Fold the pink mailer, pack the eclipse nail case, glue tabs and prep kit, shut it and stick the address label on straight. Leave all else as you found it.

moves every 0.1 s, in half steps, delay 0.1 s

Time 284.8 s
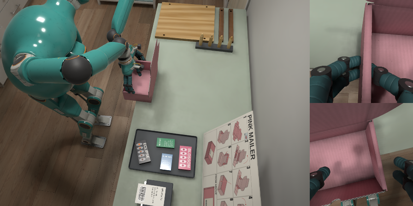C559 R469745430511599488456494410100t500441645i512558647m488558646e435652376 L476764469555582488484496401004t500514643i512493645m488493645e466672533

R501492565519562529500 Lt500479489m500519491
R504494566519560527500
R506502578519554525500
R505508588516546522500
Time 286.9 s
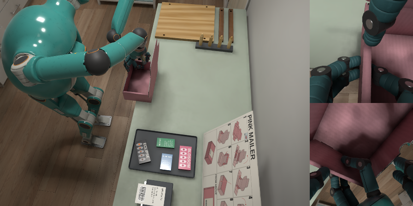C559 R470751459485598512413493452099t500441645i512558647m488558646e445665392 L476765469556582488484496401003t500514643i512493645m488493645e466672533

R501530492
R498536488t500498501
R498540488
hold
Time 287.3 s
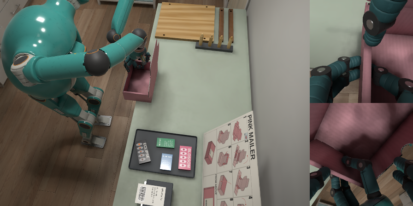C559 R470752459487598513413495451099t500442645i512558647m488558646e445665390 L476765470556582488484496401004t500514643i512494645m488493645e466672533

R500536488
Rt500498501
hold
R500532490
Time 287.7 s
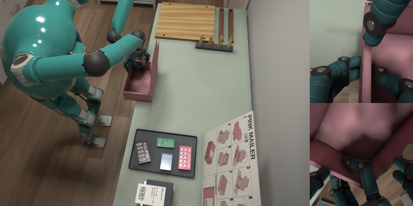C559 R470752459488598514413497451099t500442645i512558647m488558646e445665390 L476765469556582488484496401004t500514643i512494645m488493645e466672533

R501512496t500497501 L500504500
R500484502 L500498500
R497448496492498510500t500498501
R485418482494490503500t500501500 L500498500500500500500
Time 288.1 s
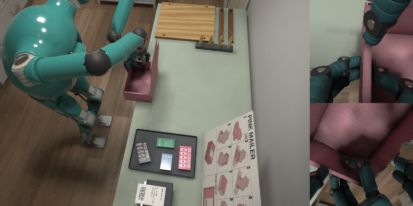C559 R470747458485598510413492451102t500439646i512558647m488558646e445663391 L477765469555583488484496401004t500514644i512494645m488494645e466672533

R456434447493476493500
R436464416491462483500e453442427
R431478398490456479500e442448413 Lt500484493i500515492m500514493
R436482393490454479500e436458412 L504502499t500486495i500513494m500512495
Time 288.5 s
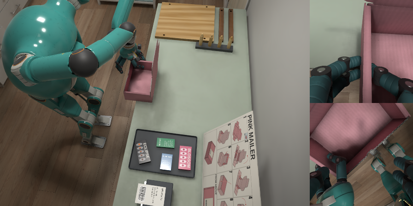C559 R458736442495600502428498431101t500440646i512558647m488558646e435650376 L477764469555583488484496401004t500515644i512494645m488494645e466672533

R458488388488454480500 L521502494t500486494
R483492381490456479500 L542502486
R509498377491458481500 L557502480t500484493i500514493m500513494
R527500377491462483500 L565502476t500485493m500512494e502496486
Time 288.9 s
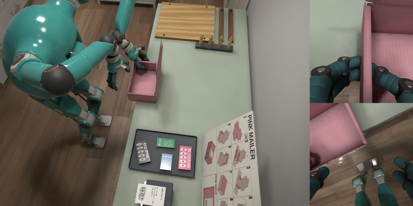C559 R454733416511599497455502411101t500440646i512558647m488558646e419649354 L485764467555583488484496401004t500515644i512494645m488494645e466672533

R534502382491464483500e426524424 L565502476i500513493e501494484
R531502389491466483500e425524434 L565500478
R526498408493472485500e434520451 L567500478
R520504429494478491500 L565504478t500484493i500514493
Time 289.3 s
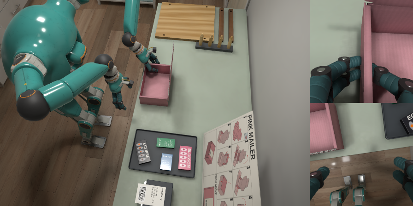C559 R461734392523597496479501402101t500440646i512558647m488558646e403655339 L499765462555583488484496401004t500515644i512494645m488494645e467671529

R514500463495488495500 L565498478t500485494i500513494
L563500477t500484493i500514493
R500500500 L559500479t500485493i500513493
L552500483
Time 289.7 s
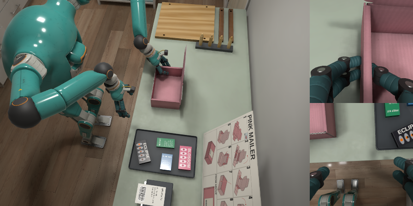C559 R463733388525597496484500401101t500440646i512558647m488558646e400656337 L514764457555583488484496401004t500515644i512494645m488494645e468674524

L531500490e501502484
hold
L500500500
hold
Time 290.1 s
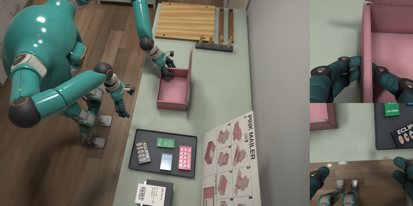C559 R463733387525597496484500401101t500440646i512558647m488558646e400656337 L517764455555583488484496401004t500515644i512494645m488494645e468674522

hold
hold
L498502500
L498504500
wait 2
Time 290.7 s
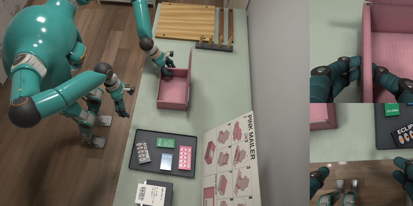C559 R463734388525597496484500401101t500440646i512558647m488558646e400656337 L517764456555583488484496401006t500516645i512493645m488493645e468674522

Lt500489495i500510495m500509496
Lt500496499i500503499m500503499
Lt500501500i500499500m500499500
Lt500502500i500498500m500498500
Lt500503500i500497500m500497500
Lt500504500i500496500m500496500
Lt500514501i500483501m500483501
Li500483501m500482501
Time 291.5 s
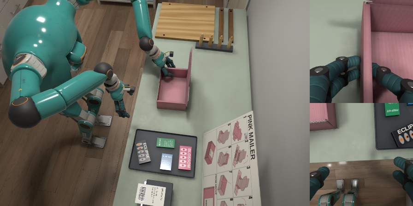C559 R463734387525597496484500401101t500440646i512558647m488558646e400656337 L517765456555583488484496401014t500520645i512489645m488489645e468674522

Lt500507501i500486501
Lt500501500
Li500497500m500497500
hold
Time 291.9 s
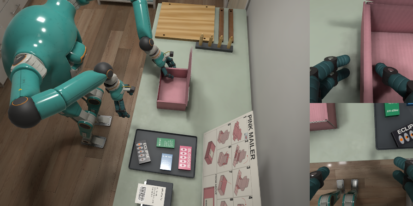C559 R463734388525597496484500401101t500440646i512558647m488558646e400656337 L517765456555583488484496401040t500530646i512473647m488473646e468674522

L500496500i500499500
L492474501
L484448503
R500500500 L480430503
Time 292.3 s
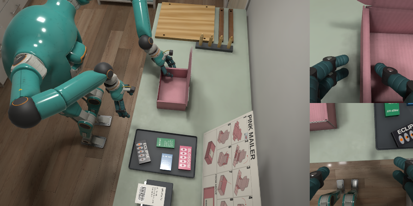C559 R463734387525597496484500401101t500440646i512558647m488558646e400656337 L516759456555583488484496401040t500529645i512473647m488472646e467670524

L475424508
L464428529503500506500e478442538
L455438555504500511500e469442554
L447454578505500517500
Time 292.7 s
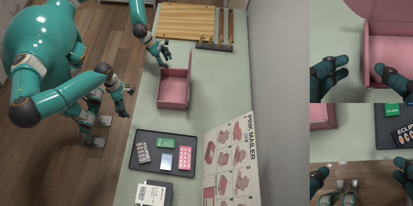C559 R463734387525597496484500401101t500440646i512558647m488558646e400656337 L508743462552585489484497401040t500529645i512472647m488472646e462658533

L442470596506500521500
L439478602506500521500
L439480602506500521500
L440478600506500521500
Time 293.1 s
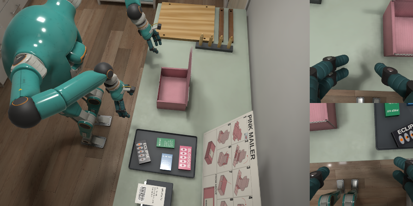C559 R463734388525597496484500401101t500440646i512558647m488558646e400656337 L494737484539592492484498401040t500529645i512472647m488472646e452653554

L442480596508500521500e442494583
L453484579507500519500e450498564
L466488559504500513500e460502548
L481496532
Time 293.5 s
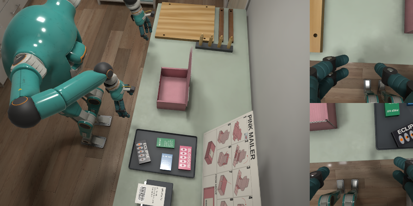C559 R463734388525597496484500401101t500440646i512558647m488558646e400656337 L483733501527596495484499401040t500529645i512472647m488472646e440653570

L495500509501500504500
L500500500
hold
hold
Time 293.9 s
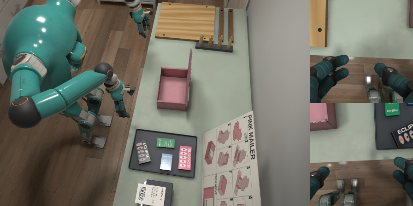C559 R463734387525597496484500401101t500440646i512558647m488558646e400656337 L483733502525597495484499401040t500529645i512472647m488472646e439653571

hold
hold
L502500500
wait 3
B504498500
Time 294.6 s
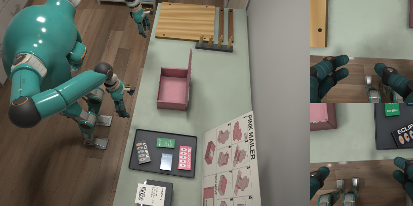C559 R463734387525597496484500401101t500440646i512558647m488558646e400656337 L483733502525597495484499401040t500529645i512472647m488472646e440653570

B515493501
B529487502
B539483502
B540482502
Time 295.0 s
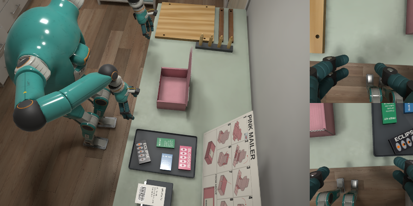C559 R473733381526597496485500401101t500440646i512558647m488558646e410656330 L492733496526597495484499401040t500529645i512472647m488472646e449653564

L502500500 B532485502
B517492501
hold
hold
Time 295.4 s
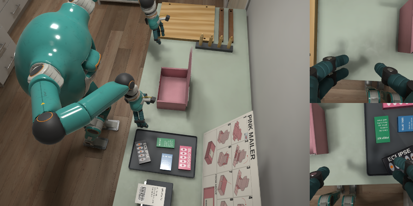C559 R483734376525597496485500401101t500440646i512558647m488558646e419656325 L501733490525597496485500401040t500529645i512472647m488472646e457653559

hold
hold
hold
hold
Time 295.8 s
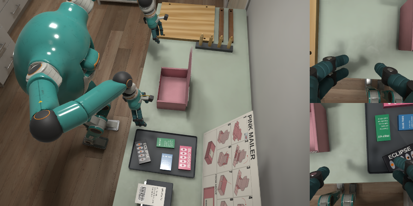C559 R482734376525597496485500401101t500440646i512558647m488558646e419656325 L501733491525597496485499401040t500529645i512472647m488472646e457653559

hold
R501504480499492504500t500495500i500505500m500505500
R502512453500484510500t500488500i500513500m500513500
R504518430501478516500
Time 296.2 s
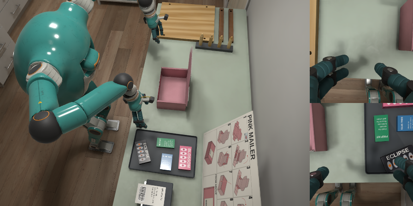C559 R482735372522598497491499400112t500435646i512564647m488563647e417658323 L501733491525597495485499401040t500529645i512472647m488472646e457653559

R504518416499472520500
R505520410497468521500
R506520414497470521500
R504518428499474516500e504506499
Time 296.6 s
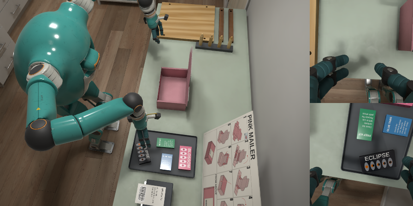C559 R483739353506600500513499401126t500428646i512571647m488571646e414662320 L500733491525597496485499401040t500529645i512472647m488472646e457653559

R501512447498480512500
R501506471499490506500
hold
hold
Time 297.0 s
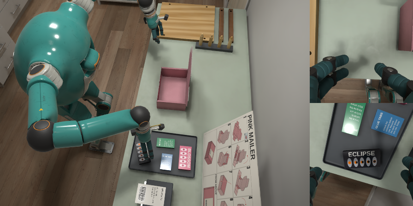C559 R483741346500600501522501402126t500428646i512571647m488571646e415662321 L501733491525597496485499401040t500529645i512472647m488472646e457653559

hold
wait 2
R500498500
hold
hold
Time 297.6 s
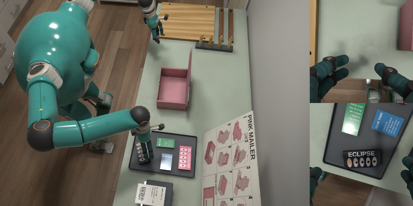C559 R483741346500600500522500402126t500428646i512571647m488571646e415662321 L501733491525597496485499401040t500529645i512472647m488472646e457653559

hold
R494522499500498500500
R488548498
R481572495
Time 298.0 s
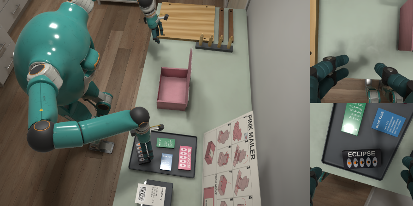C559 R481746346500600500523500403126t500428646i512571647m488571646e415664320 L500733491525597496485499401040t500529645i512472647m488472646e457653559

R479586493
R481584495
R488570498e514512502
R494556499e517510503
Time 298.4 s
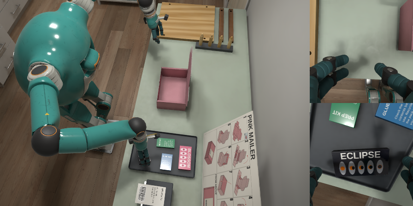C559 R477763345500600500523500403126t500428646i512571647m488571646e417668319 L500733491525597496485499401040t500529645i512472647m488472646e457653559

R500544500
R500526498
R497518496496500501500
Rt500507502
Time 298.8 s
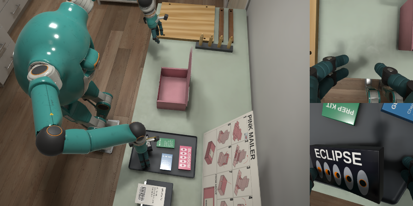C559 R477768345500600502523502403126t500421642i512571647m488571646e418670320 L500733491525597495485499401040t500529645i512472647m488472646e457653559

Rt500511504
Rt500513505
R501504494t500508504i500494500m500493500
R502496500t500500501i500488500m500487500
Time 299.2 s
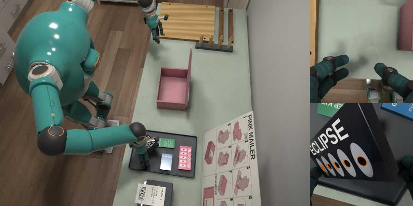C559 R477769344500600500523500403122t500430646i512570647m488569646e419670320 L501733491525597496485499401040t500529645i512472647m488472646e457653559

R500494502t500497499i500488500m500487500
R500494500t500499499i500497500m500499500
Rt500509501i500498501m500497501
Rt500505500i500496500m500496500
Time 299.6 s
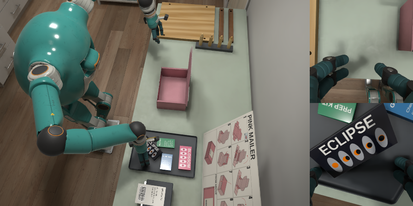C559 R477768344500600500523500403113t500430646i512560647m488560647e419670320 L500733491525597496485499401040t500529645i512472647m488472646e457653559

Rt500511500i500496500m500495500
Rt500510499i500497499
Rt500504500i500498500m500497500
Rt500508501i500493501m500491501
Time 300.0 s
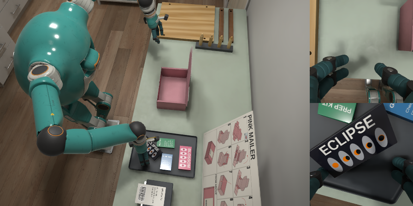C559 R477768344500600500523500403096t500442646i512555647m488555647e419670320 L501733491525597496485499401040t500529645i512472647m488472646e457653559

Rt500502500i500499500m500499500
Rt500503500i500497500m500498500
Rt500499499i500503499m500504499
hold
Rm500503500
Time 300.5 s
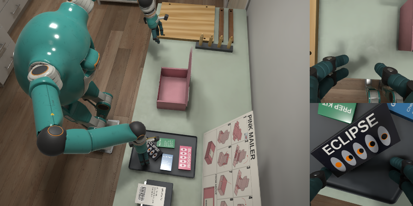C559 R477768344500600500523500403092t500444646i512553647m488553647e419670320 L501733491525597496485499401040t500529645i512472647m488472646e457653559

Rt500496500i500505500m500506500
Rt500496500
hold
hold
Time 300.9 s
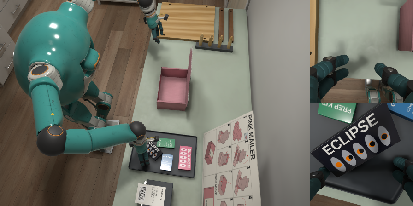C559 R477768344500600500523500403101t500440646i512558647m488559647e419670320 L501733491525597496485499401040t500529645i512472647m488472646e457653559

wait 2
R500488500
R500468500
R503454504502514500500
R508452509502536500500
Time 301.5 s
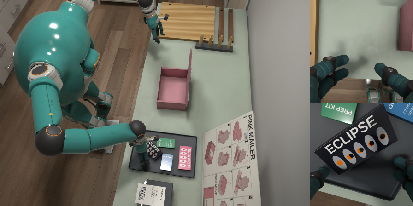C559 R477764344500600500522500402102t500440646i512558647m488559647e416668319 L501733491525597496485499401040t500529645i512472647m488472646e457653559

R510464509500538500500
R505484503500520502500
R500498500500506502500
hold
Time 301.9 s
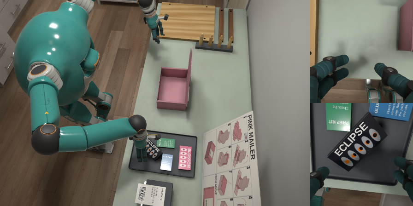C559 R479758346500600500501500400102t500440646i512558647m488559647e416667320 L501733491525597496485499401040t500529645i512472647m488472646e457653559

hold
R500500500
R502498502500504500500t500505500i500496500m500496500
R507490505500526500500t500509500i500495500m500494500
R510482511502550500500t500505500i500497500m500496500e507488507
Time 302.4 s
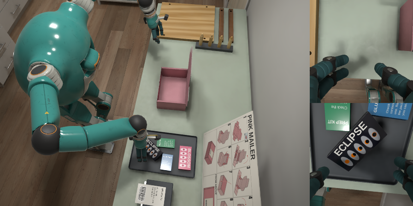C559 R479757346500600500497500400097t500443646i512557647m488557646e417667320 L501733491525597496485499401040t500529645i512472647m488472646e457653559

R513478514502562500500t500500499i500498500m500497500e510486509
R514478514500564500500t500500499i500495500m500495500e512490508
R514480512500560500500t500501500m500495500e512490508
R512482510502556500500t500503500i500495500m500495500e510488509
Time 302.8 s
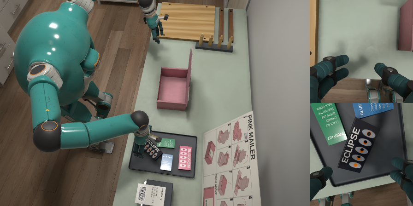C559 R482753349500600500453500412089t500446645i512552647m488552646e419664322 L500733491525597496485499401040t500529645i512472647m488472646e457653559

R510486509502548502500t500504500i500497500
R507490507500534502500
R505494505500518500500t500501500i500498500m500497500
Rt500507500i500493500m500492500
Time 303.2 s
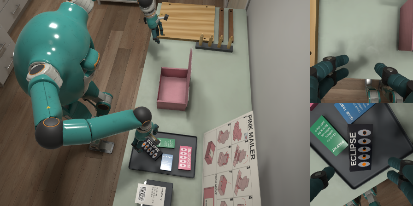C559 R484750350500600500428500431082t500450645i512549647m488548646e420663323 L501733491525597496485499401040t500529645i512472647m488472646e457653559

Rt500501500i500498500m500498500
Ri500501500m500502500
R498504498502500498500t500501500i500499500m500501500
R491528497510500488500t500501500i500497500m500497500
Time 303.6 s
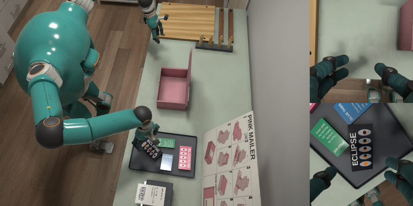C559 R484750351500600500427500431078t500451645i512546647m488546646e420663323 L501733491525597496485499401040t500529645i512472647m488472646e457653559

R486554498517498481500t500507500i500493500m500492500
R486562498517498481500t500502500i500498500m500498500
R494556501512500486500i500501500m500501500
R501548504507500493500m500503500
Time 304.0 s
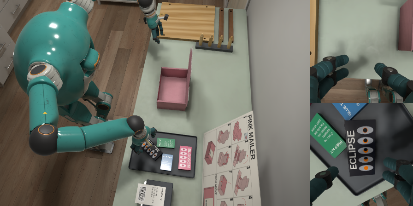C559 R481761351512599511429517432069t500456645i512542647m488541646e414668318 L500733491525597496485499401040t500529645i512472647m488472646e457653559

R503538506
R502520502
R500506500
hold
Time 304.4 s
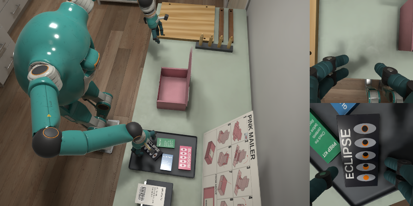C559 R482767352514598513429519432072t500455645i512544646m488543646e416670318 L501733491525597496485499401040t500529645i512472647m488472646e457653559

hold
R500504500497500505500m500501500
R502506502493500507500
R502506502493500507500m500502500
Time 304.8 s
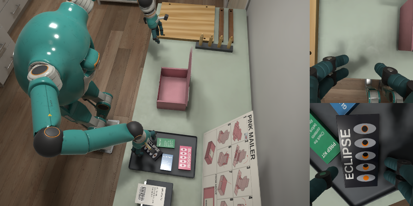C559 R482767352511599510429515432072t500455645i512543646m488543646e418670319 L500733491525597496485499401040t500529645i512472647m488472646e457653559

R500506502493500507500i500501500
R500506500m500502501
Ri500501500
hold
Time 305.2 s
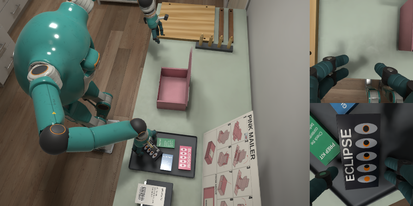C559 R482768352508599507428510431072t500455645i512544646m488543646e420670321 L500733491525597496485499401040t500529645i512472647m488472646e457653559

hold
R500504498500500500500t500509500i500491500m500492500
Rt500512500i500488500m500488500
Rt500512500i500488500m500488500
Rt500510500i500490500m500489500
Rt500503500i500497500m500499500
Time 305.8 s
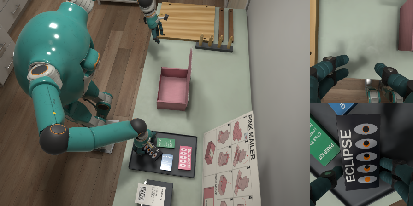C559 R482768352507599507428510431052t500465646i512534647m488534647e421670321 L500733491525597496485499401040t500529645i512472647m488472646e457653559

Rt500509498i500494499m500495499
Rt500515496i500489498m500491498
Rm500490498
Rt500516496i500486497m500487498
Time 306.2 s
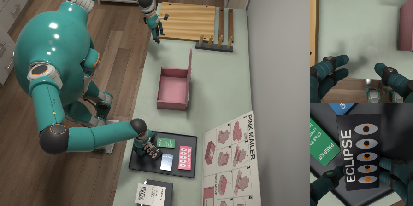C559 R482768352508599507428510431050t500467645i512533646m488534646e421670321 L500733491525597496485499401040t500529645i512472647m488472646e457653559

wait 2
R498480502m500488498e492484501
R498458502
R500442500
R500442500
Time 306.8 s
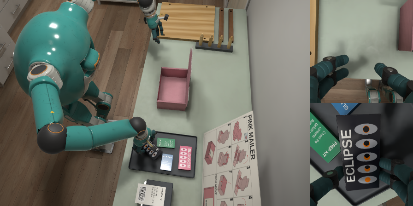C559 R482762352508599507428511431050t500467645i512533646m488533646e418666320 L501733491525597496485499401040t500529645i512472647m488472646e457653559

R500464500
hold
hold
hold
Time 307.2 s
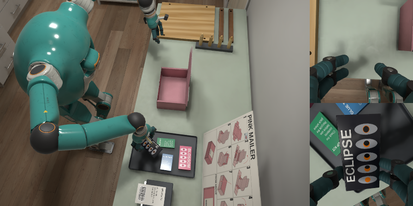C559 R482756352508599507428511431050t500467645i512533646m488533646e416665320 L501733491525597496485499401040t500529645i512472647m488472646e457653559

R503474504500498500500
R508450513498494500500
R530452544494482501500
R551468575490468504500
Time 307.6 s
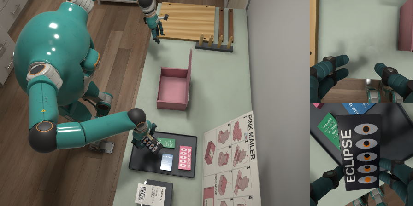C559 R485748356507600506433509426050t500467645i512533646m488533646e418663322 L500733491526597496485500401040t500529645i512472647m488472646e457653559

R562480593489460504500e595478561
R561486599488460502500e595480571
R552488605490464500500e586484575
R543492610492470501500
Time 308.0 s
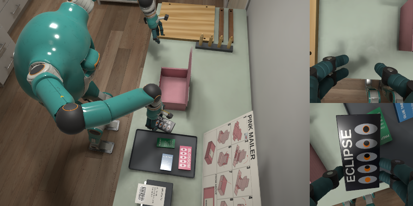C559 R498744377505600499457501410050t500467645i512533646m488533646e438659337 L501733491525597496485500401040t500529645i512472647m488472646e457653559

R535498614494474501500
R531502614494478501500
R525504613494480501500
R522504616496482501500e552502591
